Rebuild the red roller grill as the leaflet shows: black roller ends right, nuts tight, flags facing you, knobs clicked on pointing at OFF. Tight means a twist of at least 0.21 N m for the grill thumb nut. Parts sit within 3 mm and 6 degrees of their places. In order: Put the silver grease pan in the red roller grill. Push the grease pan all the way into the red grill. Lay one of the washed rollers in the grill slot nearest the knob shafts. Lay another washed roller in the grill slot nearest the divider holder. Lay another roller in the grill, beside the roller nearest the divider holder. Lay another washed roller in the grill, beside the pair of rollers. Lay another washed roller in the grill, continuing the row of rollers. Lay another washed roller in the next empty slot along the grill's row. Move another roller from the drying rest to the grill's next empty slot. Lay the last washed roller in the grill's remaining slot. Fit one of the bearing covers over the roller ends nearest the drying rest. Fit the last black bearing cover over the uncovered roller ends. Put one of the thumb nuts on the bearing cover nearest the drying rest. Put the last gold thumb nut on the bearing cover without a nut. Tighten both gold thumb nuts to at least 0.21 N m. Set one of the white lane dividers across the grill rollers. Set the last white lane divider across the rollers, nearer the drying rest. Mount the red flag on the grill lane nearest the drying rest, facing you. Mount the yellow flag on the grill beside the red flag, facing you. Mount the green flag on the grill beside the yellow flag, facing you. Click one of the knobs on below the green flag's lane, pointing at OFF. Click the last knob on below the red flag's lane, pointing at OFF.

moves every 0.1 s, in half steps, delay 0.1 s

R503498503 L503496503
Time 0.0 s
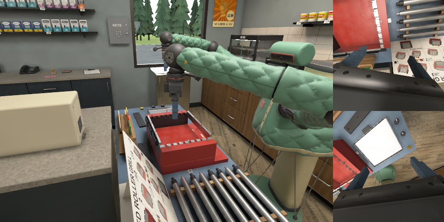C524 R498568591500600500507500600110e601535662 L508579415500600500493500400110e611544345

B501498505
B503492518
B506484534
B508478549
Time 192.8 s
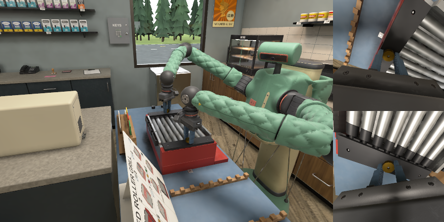C524 R500621513500600500437500422032e540536630 L524621426500600500449500586029e625576351

hold
L503496503
hold
hold
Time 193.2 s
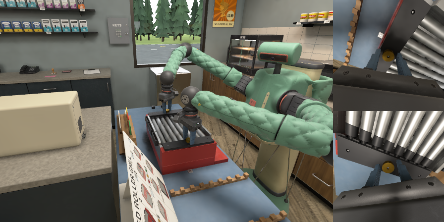C524 R500621513500600500437500422042e540536630 L524621426500600500450500587042e625576351

hold
R502478501 L502478501
R497460503 L504460498e496486505
R481466510500504500500 L517458486e510486498
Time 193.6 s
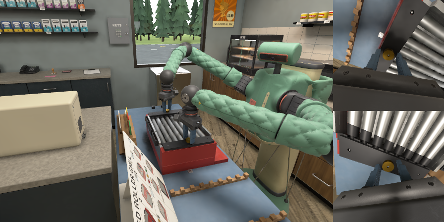C524 R500619513500600500437500422042e540535630 L524618426500600500450500587042e625576351

R461486517500510500496 L535468469e532498485
R432496526500518500500 L553472445e554506475
R409498535500524500500 L569468430e576506468
R392500539500526500500 L577464421
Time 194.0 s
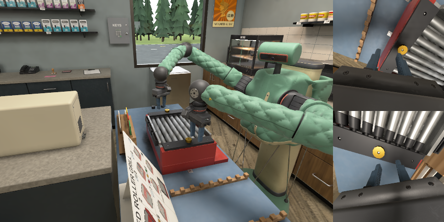C524 R488616517500600500429500429038e540535631 L533611417500600500450500587042e634574347

R381500545502530501500 L582462418
R377502547500532503500e475524468 L584460416
R377502547499530502500e473526461 L582460418
R376504548499530502500 L584460416
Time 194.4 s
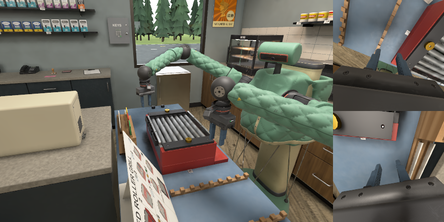C524 R462616526500600500415500447038e537539629 L551604398500600500450499587042e656576340

R377508547502530501500 L584462416
R385510543502528501500 L584460416e586516490
R405514536500524503500 L581462419e579512495
R431518527500518503500 L577464424
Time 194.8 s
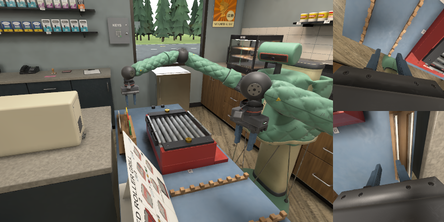C524 R436618535501600500406501466038e532546621 L569596379500600501450499587042e678580336

R457518519500512503500 L570466431
R482510508 L549476453
L532482469
R500500503500500500500 L516490488
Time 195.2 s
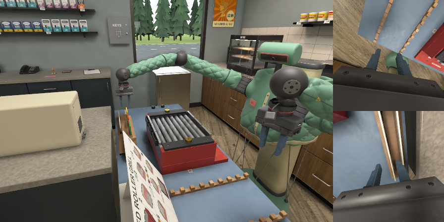C524 R428622538500600500404500473038e529550616 L581591367500600501450499587042e693584336

hold
hold
hold
hold
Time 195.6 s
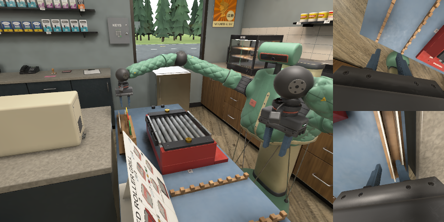C524 R428622538500600500404500473038e528551616 L583590364500600500450500587042e695585336

hold
R503496503
R503496503
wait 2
R502518504500500500482
R502542507
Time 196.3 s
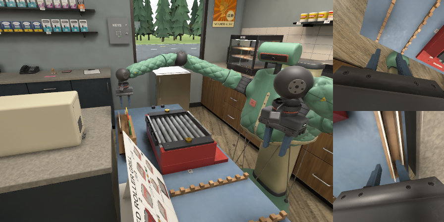C524 R428622538500600500404500473038e529550616 L583590365500600500450500587042e695585336

R499566510
R498576509
R499568507
R502552504e483554496
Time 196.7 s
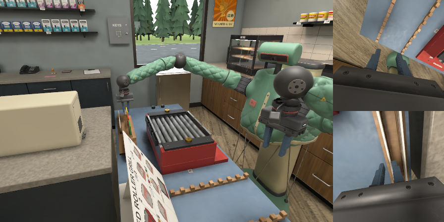C524 R428633539500600500404500473020e527556617 L583590365500600500450500587042e695585336

R503532503e486548495
R503524505
R503518503
R502516501
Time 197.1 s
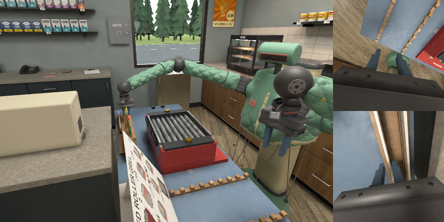C524 R428644540500600500404500473020e525563619 L583590365500600500450500587042e695585336

R502510501
hold
hold
R502496501500502500480
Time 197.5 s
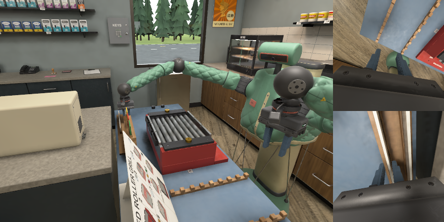C524 R428647540500600500404500473020e525564619 L583590365500600500450500587042e695585336

hold
hold
hold
hold
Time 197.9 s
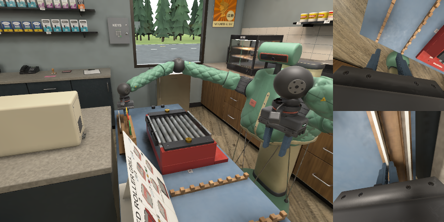C524 R428647540500600500404500474005e525564618 L583590364500600500450500587042e695585336

hold
R503474503
R503450503
R505426504
R505412504
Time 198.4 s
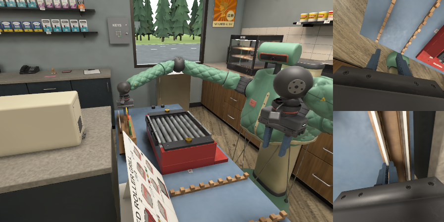C524 R428642540500600500404500474005e525562619 L583590365500600500450500587042e695585336

R500394503
R502378501500498500500e507460474 L500496503
R512382495500494500500e508460475
R525394487500488500500e508464478
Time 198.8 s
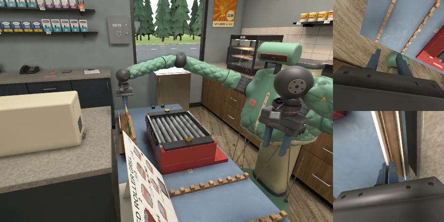C524 R428620540500600500404500473005e528553618 L583590365500600500450500587042e695585336

R541426475500478500500e508476485
R560456462498468499500e505484491
R579486449498458499500
R592500437500450500500
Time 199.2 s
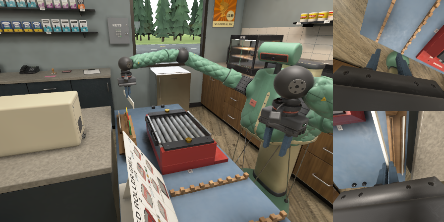C524 R437604533500600500409500458005e532545619 L583590365500600500450500587042e695585336

R603508431500444500500
R604506429498442499500
R607508426498442499500
R606508428500442500500e492498472
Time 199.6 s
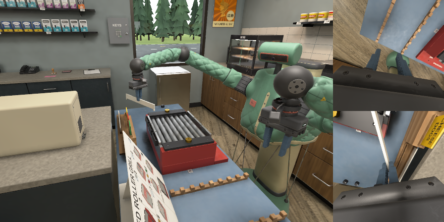C524 R455604520499600500430500429005e533543621 L583590365500600500450500587042e695585336

R606508428500442500500e492498467
R606506428500442497500e490502462
R604508429500442497500
R604506429498444499500
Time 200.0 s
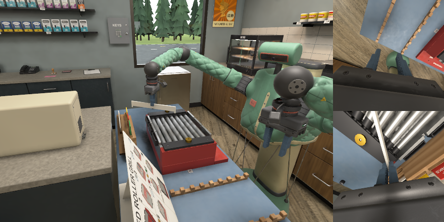C524 R481607502500600500472500404005e533541618 L583590364500600500450500587042e695585336

R595506437498450499500
R586506445500454500500
R569504454500462500500
R549504468498474499500e492504464
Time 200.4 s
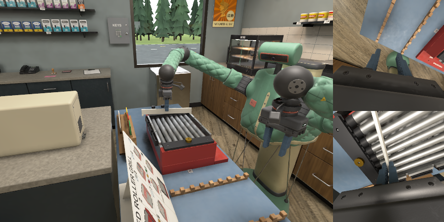C524 R501609487500600501512501401005e531541610 L583590365500600500450500587042e695585336

R531508482498484499500
R517512493500492500500
R506510500
R502502501
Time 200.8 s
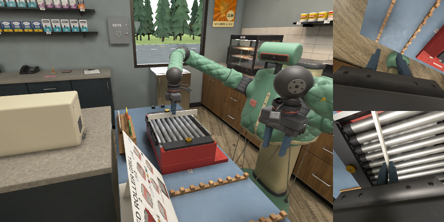C524 R509611482500600500525500403005e531541606 L583590365500600500450500587042e695584336

hold
hold
R503498503
R502502501499498502500
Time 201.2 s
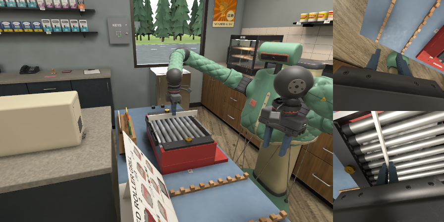C524 R509612482500600500526500403005e530541606 L583590365500600500450500587042e695584336

R500506503
R500506503
R502508501
R503508503
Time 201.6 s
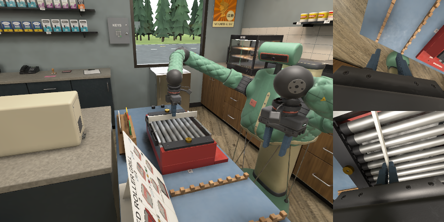C524 R509614482499600500527500404005e530542606 L583590365500600500450500587042e695584336

R503506503
R500506503
R500508503
R502508504
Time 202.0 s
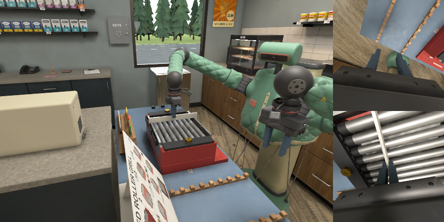C524 R509616482500600500527500404005e530543606 L583590365500600500450500587042e695584336

R503506503
R502506501
R502504501
hold
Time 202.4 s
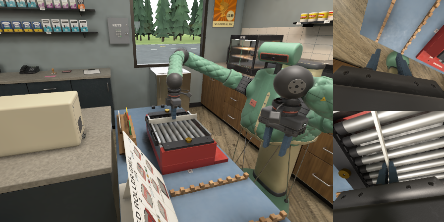C524 R509618482499600500527500404005e529544606 L583590365500600500450500587042e695584336

R502498501500500500515
hold
hold
hold
hold
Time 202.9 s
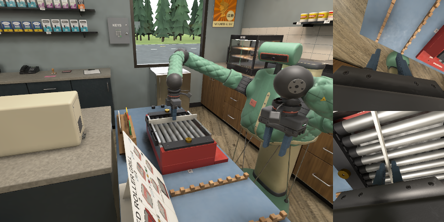C524 R509619481500600500527501404020e529545606 L583590365500600500450500587042e695584336

hold
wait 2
R502478504
R499460504500500500518
R489458509500496500500
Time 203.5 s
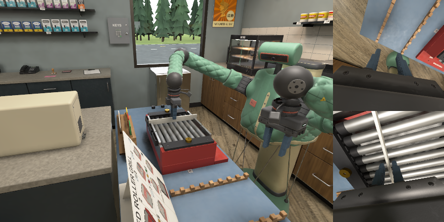C524 R509617482500600500527500404020e529544606 L583590365500600500450500587042e695584336

R477470517500488500500
R454482531500478500500
R433488543500468500500
R413492554500458500500e490532521
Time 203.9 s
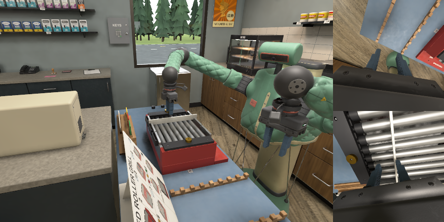C524 R503611485500600500536501407038e530544609 L583590364500600500450500587042e695584336

R402494561500452500500e490534521
R394498567499448502500e489538519
R390504568499446502500e487542515
R390504568500446500500e486544507
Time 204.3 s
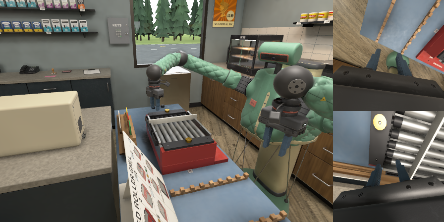C524 R479610500500600500570500428038e529550616 L583590365500600500450500587042e695584336

R389506570502444501500e486540498
R390508568500444503500e485536490
R391508567499446502500
R387510569500446500500
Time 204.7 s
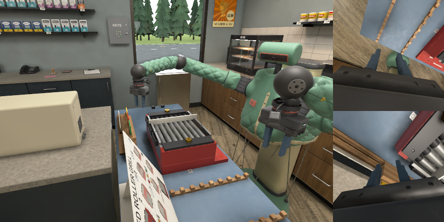C524 R454612514500600500593500463038e527558620 L583590365500600500450500587042e695584336

R391512567502446501500
R394514564500448503500
R398516562500450503500
R412518556500456503500
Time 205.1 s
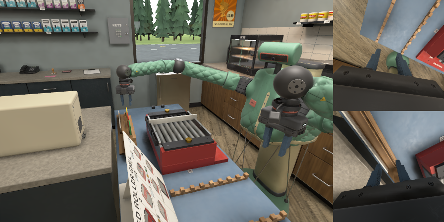C524 R433615527501600500600499497038e524565616 L583590365500600500450500587042e695585336

R431520543502464501500
R452520530500476503500
R471520518500486503500
R489510509
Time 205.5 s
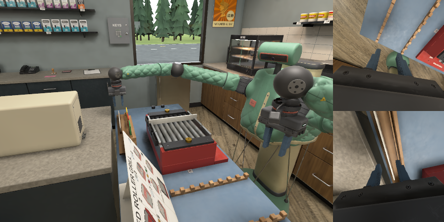C524 R416621537500600500597500525038e521571610 L583590364500600500450500587042e695585336

R499502502500498500500
hold
hold
hold
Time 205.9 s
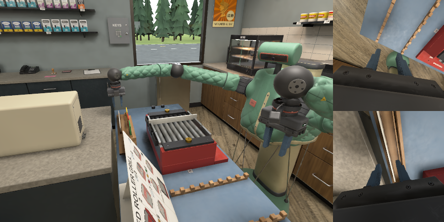C524 R415622537500600500596500527038e521572609 L583590365500600500450500587042e695585336

hold
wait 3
R501518498500500500482
R501544496
R501568496e493534478
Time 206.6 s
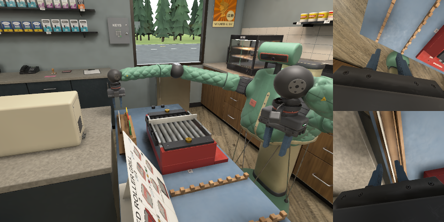C524 R415625537500600500596500527022e521573609 L583590365500600500450500587042e695585336

R501576498499500502500
R503566500
R502548501
R502530501
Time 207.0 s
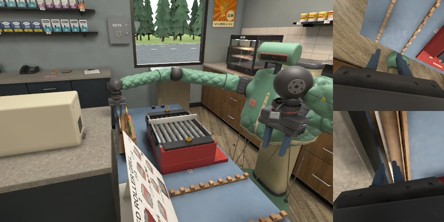C524 R415640536500600500596500527020e520579609 L583590365500600500450500587042e695585336

R503524503
R503520503
R502516501
R502508501
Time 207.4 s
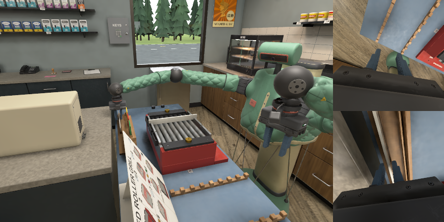C524 R415646536500600500596500527020e519582610 L583590365500600500450500587042e695585336

hold
hold
R502496504500500500480
hold
hold
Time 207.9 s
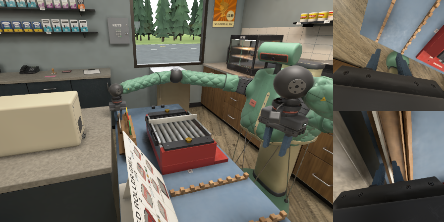C524 R415647536500600500596500527020e519583610 L583590365500600500450500587042e695585336

hold
hold
hold
hold
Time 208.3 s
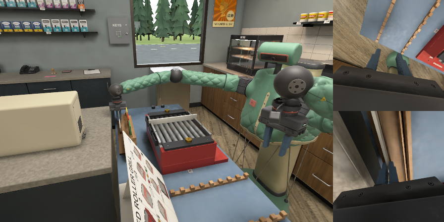C524 R415647536500600500596500527005e519583609 L583590365500600500450500587042e695585336

hold
R502474501
R502450501
R502426501
R502414501
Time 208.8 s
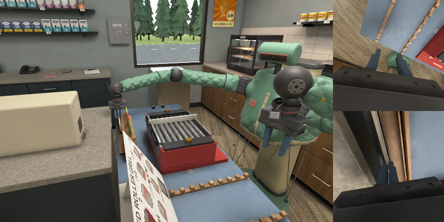C524 R415642536500600500596500527005e520580609 L583590365500600500450500587042e695585336

R502390501
R502376504
R503372503
R504370501
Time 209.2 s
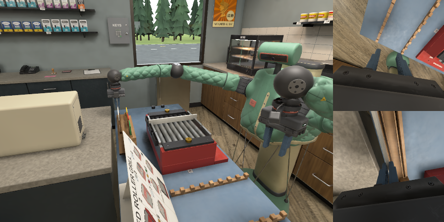C524 R415620536500600500596500527005e521571608 L583590365500600500450500587042e695585336

R512370495500496500500e506448447
R522376487500490500500e509446450
R542398473502482501500
R561430460500474500500
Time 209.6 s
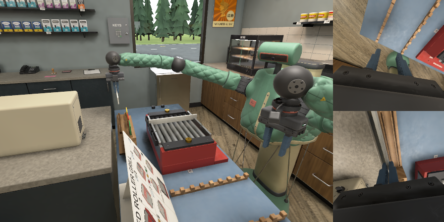C524 R417596535500600500596500529005e524558603 L583590365500600500450500587042e695584336

R578464444500466500500
R589496434500460500500
R598514427498456499500
R603520425500456497500
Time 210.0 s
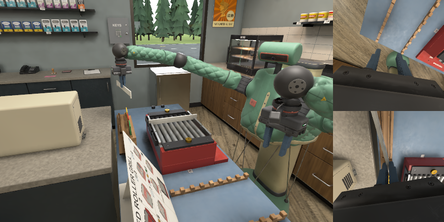C524 R433584522499600500585501552005e526552607 L583590365500600500450500587042e695584336

R603522425500456497500
R602522422498456499500e495508482
R601522426498456499500e494508476
R603522425498454499500e492512472
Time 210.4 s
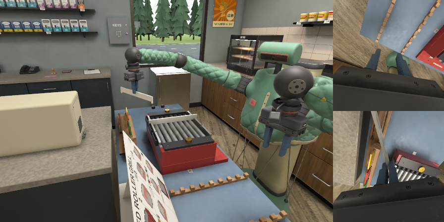C524 R455589505499600500563500577005e526553609 L583590364500600500450500587042e695584336

R600524425498456499500e489514464
R603524425500456500500
R603522425500454500500
R601520424498454499500
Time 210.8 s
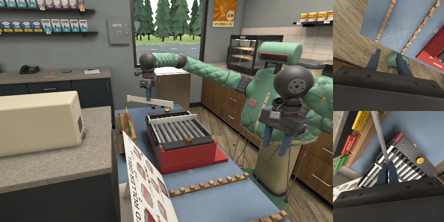C524 R477594488499600500534500594005e525554605 L583590365500600500450500587042e695584336

R600520425500456497500e492512440
R601524426501456498500e493510435
R597524428500458500500e493514435
R589526434498462499500e491522437
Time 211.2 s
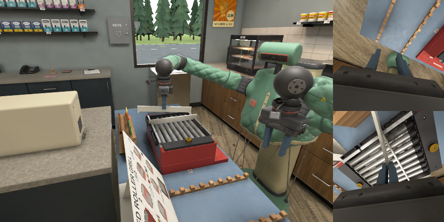C524 R496599473500600500504500600005e524555595 L583590365500600500450500587042e695584336

R570530450498470499500e492524445
R552536465500478500500e493526457
R529538482500488500500e494526471
R512534495498494499500e493526483
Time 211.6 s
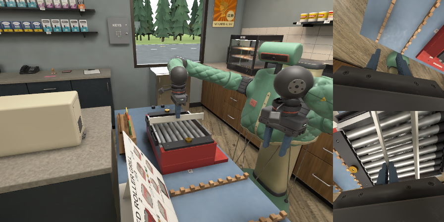C524 R514607458500600500476500597005e523558585 L583590364500600500450500587042e695584336

R504516501
hold
hold
R502498501
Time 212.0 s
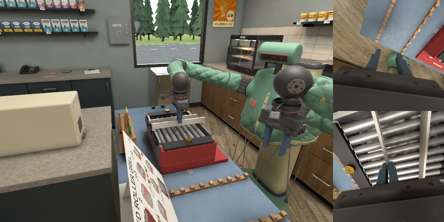C524 R516612457500600500474501596005e522561584 L583590365500600500450500587042e695584336

R500502503
R502506504
R502506504
R502506504
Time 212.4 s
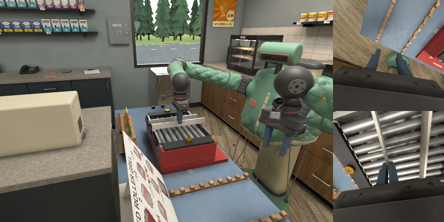C524 R516613457500600500474500596005e522561585 L583590364500600500450500587042e695584336

R500506503
R502506501
R502506501
R503508503
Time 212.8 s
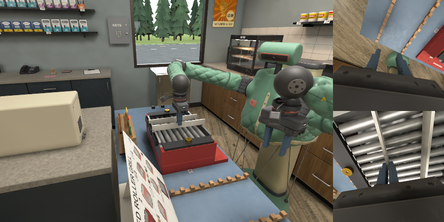C524 R516615457500600500474500596005e521562585 L583590365500600500450500587042e695584336

R502506504
R500508503
R502508501
R503506503
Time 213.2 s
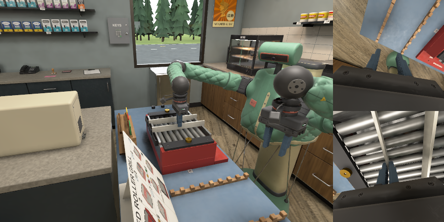C524 R515617458500600500473500596005e521564585 L583590365500600500450500587042e695584336

R503502503
R502498501500500500515
hold
hold
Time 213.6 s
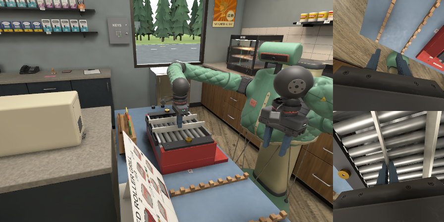C524 R516619458500600500473500596006e521564585 L583590365500600500450500587042e695584336

R502498504
hold
hold
hold
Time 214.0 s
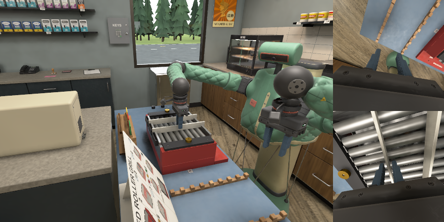C524 R516619458500600500473500596020e521564585 L583590365500600500450500587042e695584336

R500478503
R497462503499502502510
R486466504499510502500
R473480506500520500500
